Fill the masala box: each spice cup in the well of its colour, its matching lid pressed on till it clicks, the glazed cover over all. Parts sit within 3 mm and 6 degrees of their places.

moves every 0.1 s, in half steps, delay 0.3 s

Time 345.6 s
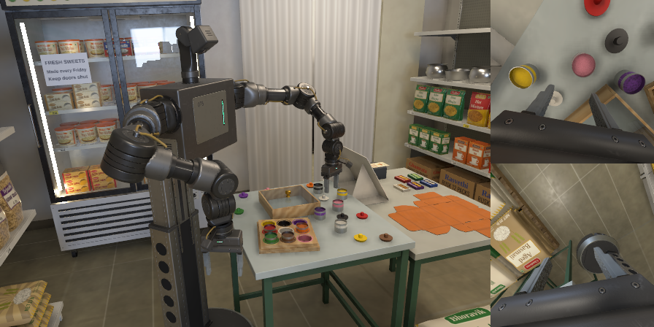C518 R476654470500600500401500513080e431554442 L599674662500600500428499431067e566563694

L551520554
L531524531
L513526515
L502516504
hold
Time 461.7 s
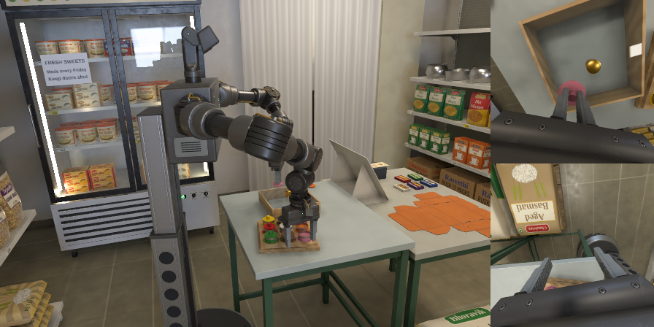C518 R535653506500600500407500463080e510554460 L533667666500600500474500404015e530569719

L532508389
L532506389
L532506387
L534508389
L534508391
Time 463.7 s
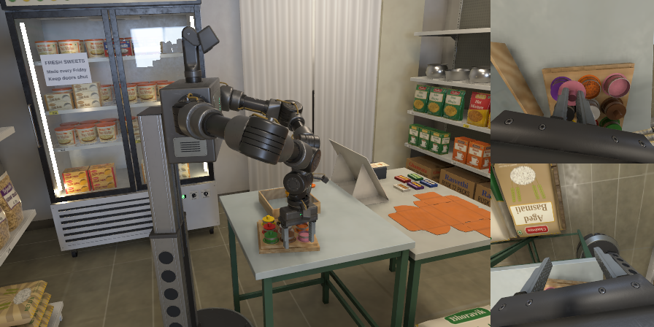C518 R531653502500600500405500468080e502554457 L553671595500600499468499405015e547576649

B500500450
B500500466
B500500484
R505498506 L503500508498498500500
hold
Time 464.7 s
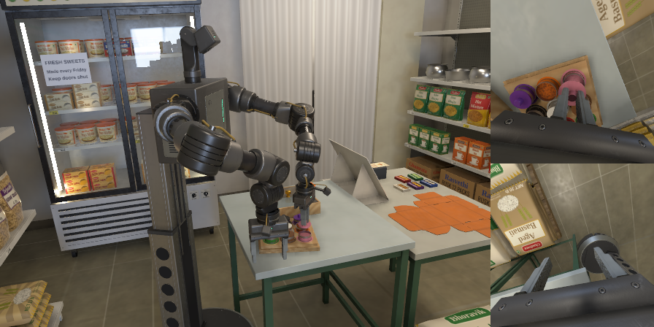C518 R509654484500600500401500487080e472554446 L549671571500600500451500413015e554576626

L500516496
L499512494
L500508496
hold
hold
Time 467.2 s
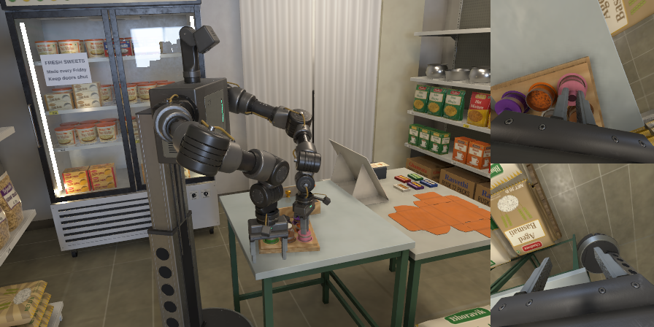C518 R509654484500600500401500487080e472554446 L549681571500600500451500413015e551582624

L500500500
L500502500500500500513
hold
L500502500
L500500500
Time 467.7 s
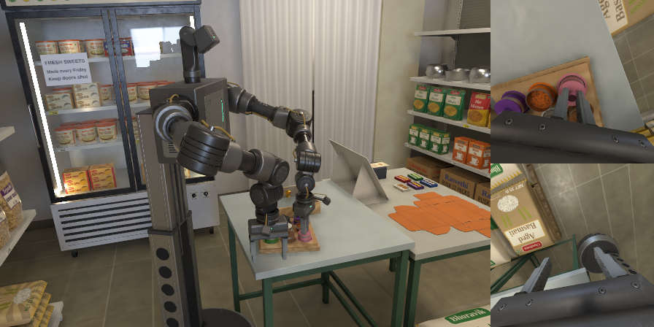C518 R509654484500600500401500487080e472554446 L549681571500600500451500413015e551582624

L500496500
L500480504
L503464510
L507464536
L512472565500500500504
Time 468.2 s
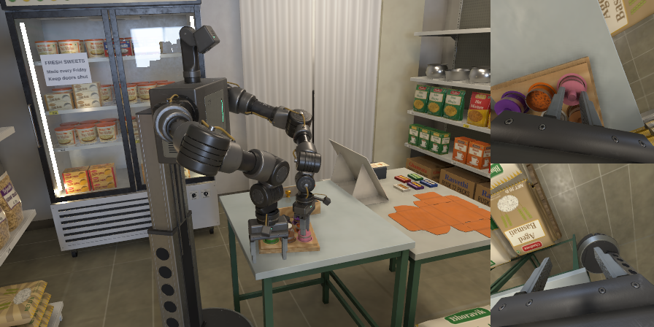C518 R509654484500600500401500487080e472554446 L549679571500600500451500413028e551581624

L518482593
L522490607
L524494612
L524496612
L522496612e511480603
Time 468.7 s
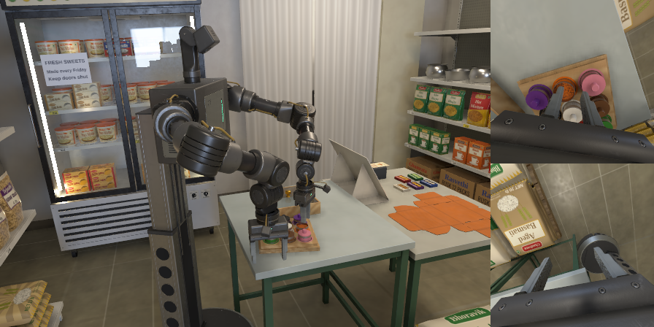C518 R509654484500600500401500487080e472554446 L553673588501600500451500413032e558576642

L522496612
L522496610
L522500612
L522502610
L522502612
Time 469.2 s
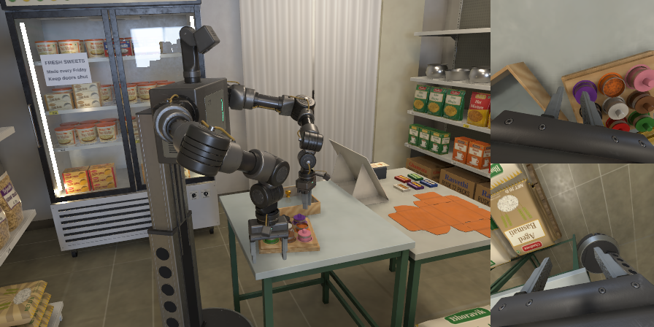C518 R509654484500600500401500487080e472554446 L559672617501600500451500413032e561572670

L522502612
L522502610
L522504610e467484583
L522504610e467482575
L522506610
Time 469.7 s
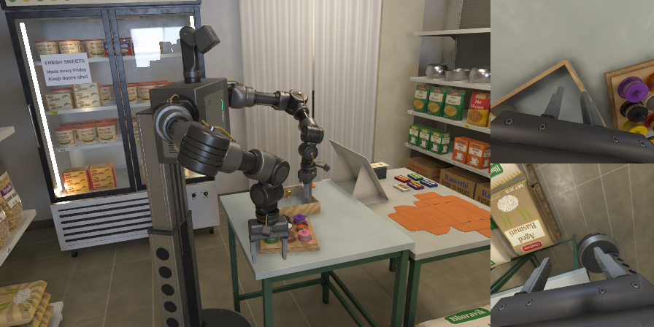C518 R509654484500600500401500487080e472554446 L565672645500600500450500413032e555569696

L522506610
L524508610
L522510610
L522512610
L522512610
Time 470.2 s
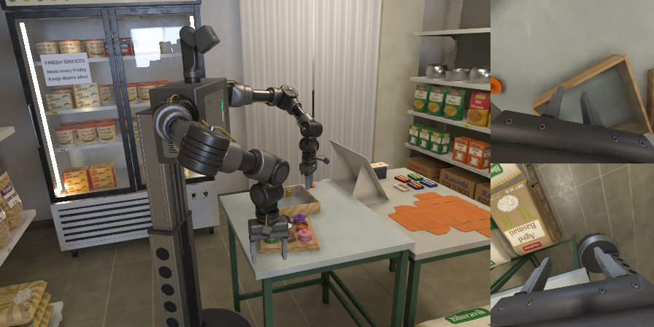C518 R509654484500600500401500487080e472554446 L571674674500600500451500413032e545566715

L524512608
L522512609
L522514609e487500515
L522516607
L520518591
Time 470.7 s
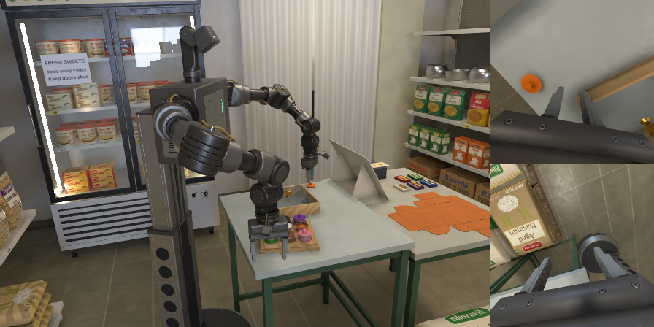C518 R509654484500600500401500487080e472554446 L577677702500600499450500413032e537566725

L514524569
L508526539
L504526518
L500516504
hold
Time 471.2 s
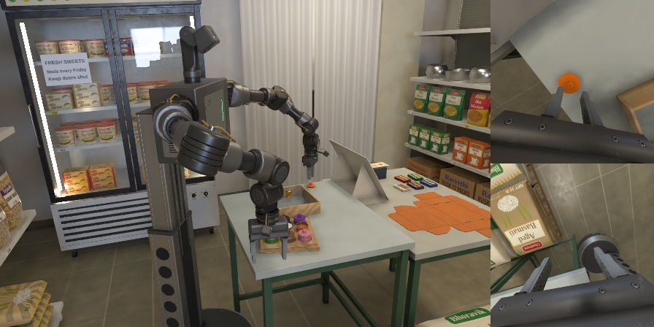C518 R509653484500600500401500487080e472554446 L581683723500600499451499413032e536569725

hold
hold
hold
hold
hold
L502500498
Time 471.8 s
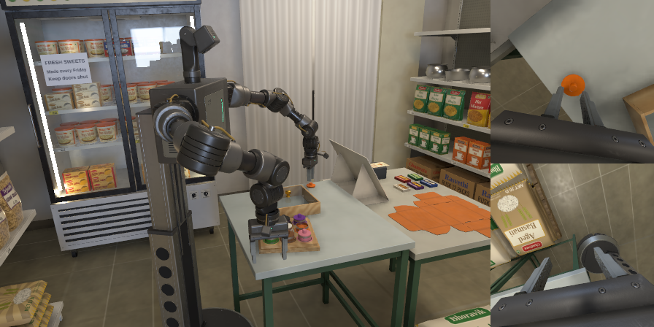C518 R509654484500600500401500487080e472554446 L581685724500600500451500413032e536571724

hold
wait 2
L502520496
L503540494
L503540494
L502526498
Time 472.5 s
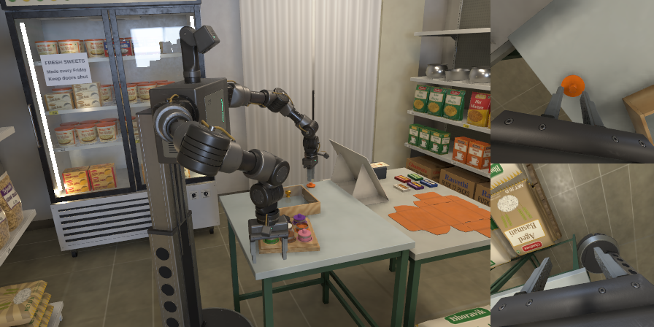C518 R509654484500600500401500487080e472554446 L581686723500600500451500413032e537572723

L500514500
hold
L498500500500500500468
hold
hold
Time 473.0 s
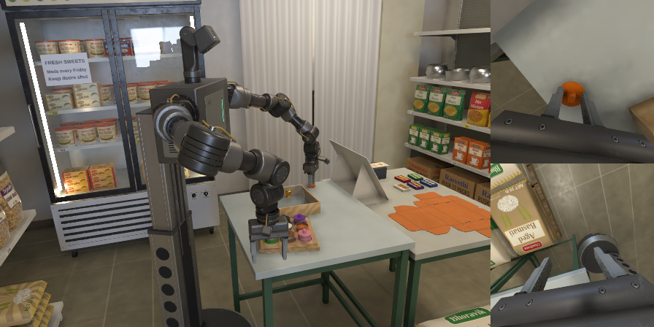C518 R509654484500600500401500487080e472554446 L582692722500600500451500413032e538577719

hold
L500498500
L497482490
L494464476
L487452445
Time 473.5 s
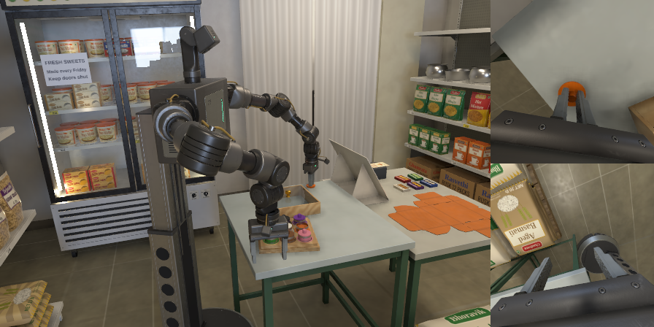C518 R509654484500600500401500487080e472554446 L582692722500600500451500413015e538577719

L481446417
L477444402
L475448398
L475462396e517478486
L474474392
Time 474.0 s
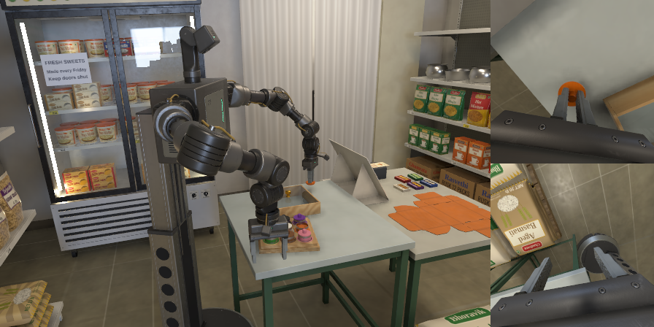C518 R509654484500600500401500487080e472554446 L578680707501600500451500413015e537568724

L474486388
L474492386
L472494384
L472494388
L472496386e544512428
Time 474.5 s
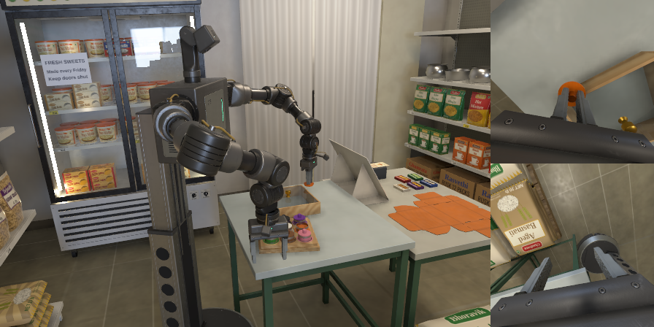C518 R509654484500600500401500487080e472554446 L571674679500600500451500413015e543566717

L474496386e545508420
L474494388
L474492386
L472492386
L472492388
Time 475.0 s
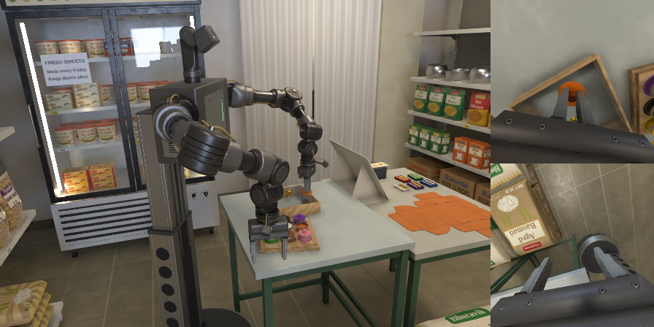C518 R509654484500600500401500487080e472554446 L564673650500600500451500413015e553569699

L472492388
L472492386
L474492386e514506388
L474494388e508502385
L474494388
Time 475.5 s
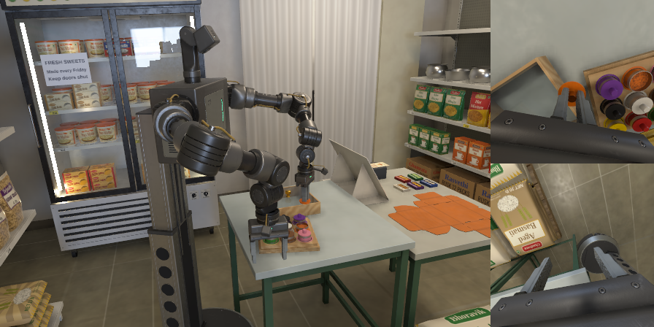C518 R509654484500600500401500487080e472554446 L557671620500600500451500413015e560572674

L472496392
L478506410
L484514431
L490522459
L495524484
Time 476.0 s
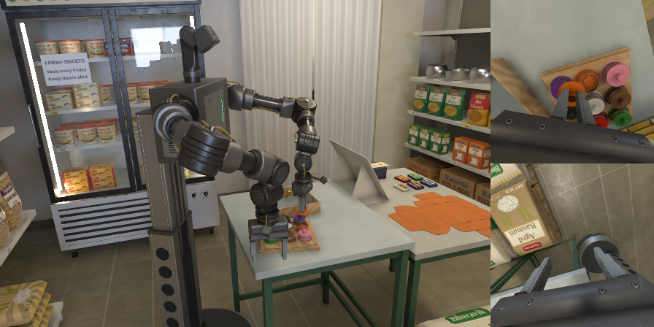C518 R509654484500600500401500487080e472554446 L550670593500600500451500413015e560574646

L500518498
hold
hold
hold
hold
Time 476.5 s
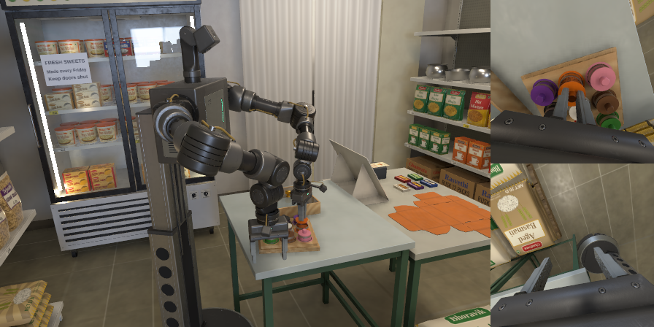C518 R509654484500600500401500487080e472554446 L549675587500600500451500413015e558578641

L502512500
L504526502
L502532502
L502528502
L498528500
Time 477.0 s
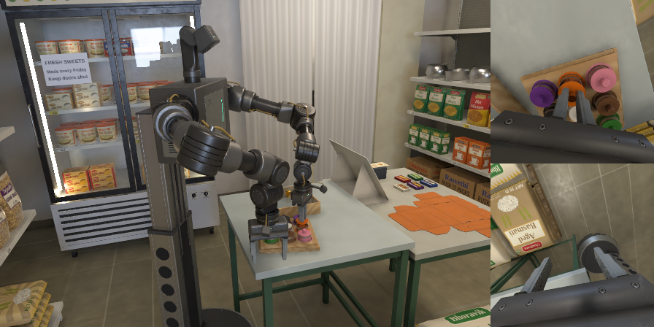C518 R509654484500600500401500487080e472554446 L549677587500600500451500413015e557579640

L498530500
L500528500
hold
L500514500
L498500500
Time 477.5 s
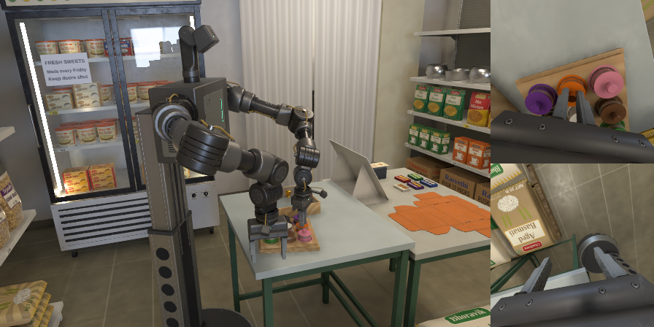C518 R508653485500600500401500487080e472554446 L549681588501600500451500413015e556582640

L498498500
L498496500
hold
hold
hold
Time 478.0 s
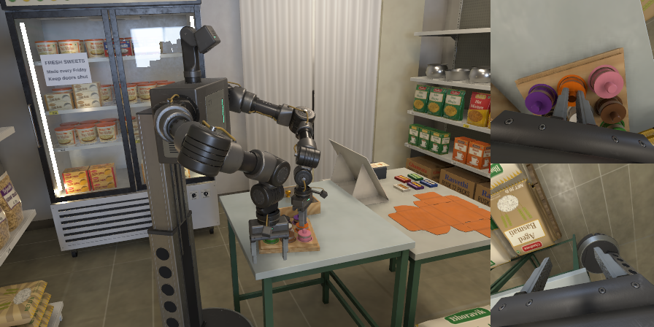C518 R509654484500600500401500487080e472554446 L549681587500600500451500413015e556582640

hold
L502502500
L500504500500500500513
hold
L498502500
